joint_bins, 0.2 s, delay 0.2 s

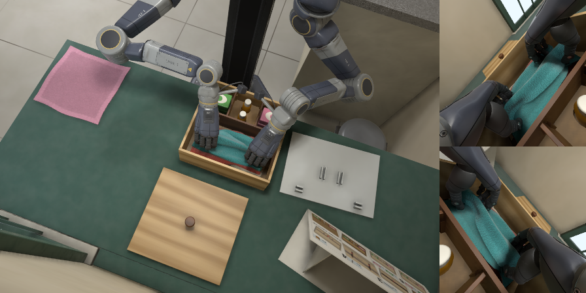R joints 18 76 -93 105 38 -78 72, 458 33 45, 4 0 -100, 94 33 4, 38, tips 15 21 124, 21 75 125, 4 74 125, -12 69 122, -27 71 110. L joints 68 54 -83 117 45 -74 20, 459 190 45, 4 0 -100, -94 35 -3, 35, tips 15 -22 124, 21 -73 125, 4 -72 125, -12 -67 122, -27 -68 110. Torso joints 501. Base. Camera 896 139 1130, -36 -6 -93, -32 94 7

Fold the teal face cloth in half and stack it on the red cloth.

128 130 135 123 143 126 120 141 128 123 127 128 132 127 128 132 128 128 134 128 129 135 127 120 135 136 121 141 118 129 138 128 132 128 128 123 128 128 122 128 128 123 127 128 119 127 128 128 128 128
